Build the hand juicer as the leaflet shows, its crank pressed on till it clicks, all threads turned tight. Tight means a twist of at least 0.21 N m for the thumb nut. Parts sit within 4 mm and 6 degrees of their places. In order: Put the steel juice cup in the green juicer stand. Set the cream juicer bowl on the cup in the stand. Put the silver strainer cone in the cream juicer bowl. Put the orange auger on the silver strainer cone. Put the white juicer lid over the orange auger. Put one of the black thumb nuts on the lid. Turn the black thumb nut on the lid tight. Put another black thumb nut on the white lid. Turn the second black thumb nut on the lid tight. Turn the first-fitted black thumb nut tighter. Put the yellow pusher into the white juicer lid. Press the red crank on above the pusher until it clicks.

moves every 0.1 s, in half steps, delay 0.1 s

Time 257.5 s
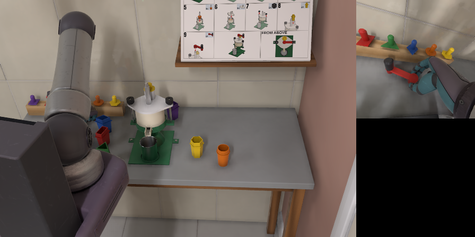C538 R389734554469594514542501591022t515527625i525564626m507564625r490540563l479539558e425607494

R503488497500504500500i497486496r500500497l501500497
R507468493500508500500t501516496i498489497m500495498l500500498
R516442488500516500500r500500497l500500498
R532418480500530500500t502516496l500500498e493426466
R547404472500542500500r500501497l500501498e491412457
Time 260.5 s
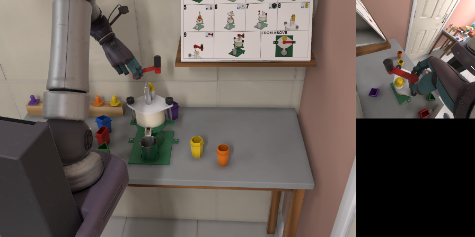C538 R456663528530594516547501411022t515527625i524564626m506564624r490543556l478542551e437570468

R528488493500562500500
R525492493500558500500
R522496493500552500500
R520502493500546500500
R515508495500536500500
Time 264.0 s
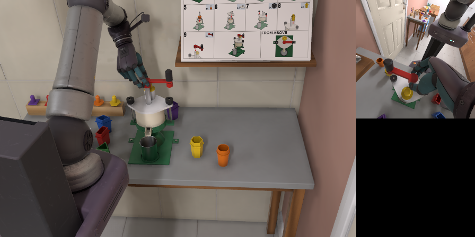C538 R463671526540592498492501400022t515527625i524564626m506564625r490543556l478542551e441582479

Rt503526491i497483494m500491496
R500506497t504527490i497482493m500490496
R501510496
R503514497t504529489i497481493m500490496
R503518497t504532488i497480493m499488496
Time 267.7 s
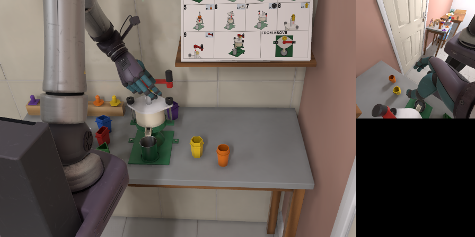C538 R474660496558581513521501402065t515507624i524587625m507586625r490541566l478539560e437560454

R522512458
R510506477
hold
hold
hold
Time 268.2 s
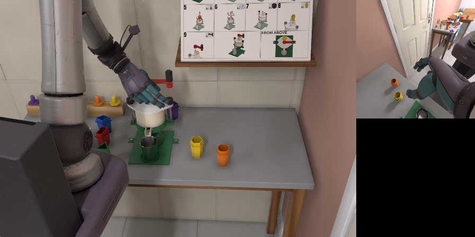C538 R478662490561578517527500404065t515507624i524587625m507586625r490541566l478539560e436558450

hold
hold
R503500497
hold
hold
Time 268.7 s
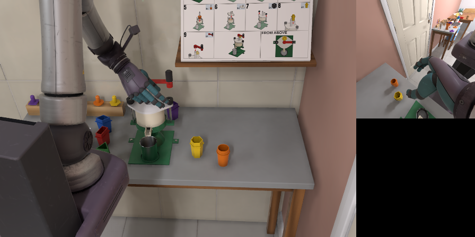C538 R478662490561578517527500404065t515507624i524587625m507586625r490541566l478539560e437558450

R503500497
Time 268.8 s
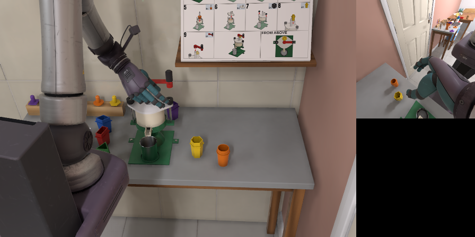C538 R478662490561578517527500404065t515507624i524587625m507586625r490541566l478539560e437558450

done
